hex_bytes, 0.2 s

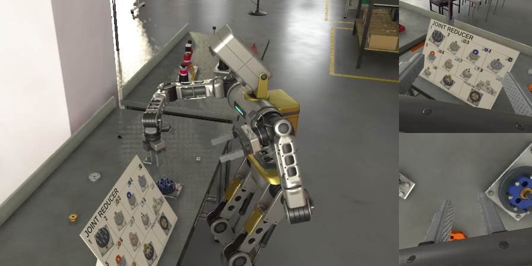R -169 1051 1563, 7 100 6, 61 0 -79, 36. L 74 741 1171, -93 29 -21, -18 10 98, 110. Base. Camera 1951, 1 50 86, 100 -2 0

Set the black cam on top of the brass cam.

8166EF7F17C28419DDACB800800800800800800000800800800
